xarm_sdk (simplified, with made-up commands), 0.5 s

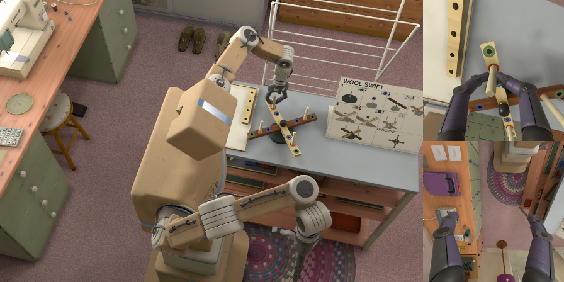R 390 -242 555, 3 0 -100, 0 100 0, 126, tips 0 -74 146, 0 74 147. L 237 615 106, -3 -1 -100, 94 33 -3, 6, tips 0 10 145, 0 -12 146. Base. Camera 246 -703 1793, -12 52 -84, 97 23 0
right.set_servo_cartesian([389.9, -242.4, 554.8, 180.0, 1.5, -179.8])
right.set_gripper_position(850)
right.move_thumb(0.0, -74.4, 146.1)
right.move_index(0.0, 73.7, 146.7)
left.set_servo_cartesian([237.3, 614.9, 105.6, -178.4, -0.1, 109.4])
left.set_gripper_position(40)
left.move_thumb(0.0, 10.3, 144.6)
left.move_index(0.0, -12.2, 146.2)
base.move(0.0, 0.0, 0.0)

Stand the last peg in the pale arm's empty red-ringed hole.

right.set_servo_cartesian([390.0, -242.2, 554.8, 179.9, 1.5, -179.8])
right.move_index(0.0, 73.6, 146.8)
left.set_servo_cartesian([237.2, 612.5, 111.4, -178.7, 0.2, 110.2])
left.set_gripper_position(0)
left.move_thumb(0.0, -17.0, 127.9)
left.move_index(0.0, 30.3, 115.8)
